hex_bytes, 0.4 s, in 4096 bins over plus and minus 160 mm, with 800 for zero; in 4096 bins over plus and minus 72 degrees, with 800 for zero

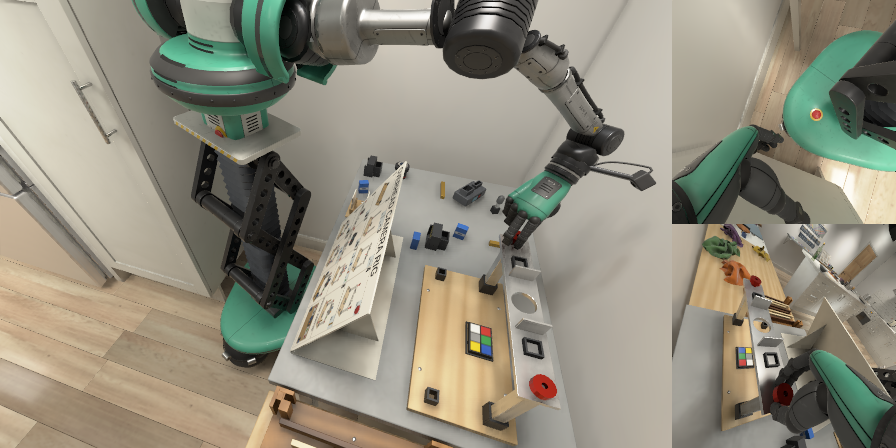R 399 468 426, 1 100 0, -82 0 -57, 25, tips 15 27 124, 24 65 125, 7 69 125, -10 43 56, -22 42 51. L -384 967 970, -46 76 -45, -65 -64 -41, 96, tips 15 12 123, 21 -106 124, 4 -106 125, -13 -107 122, -28 -104 102. Base. Camera 1484, 2 72 70, 100 -3 0

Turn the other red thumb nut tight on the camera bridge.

8027F68047FE7FE80B9F07FA7B980280486480080282D8018027FD82E8017ED827800800800800800800000800800800800800800800800800800800800800800800800800800
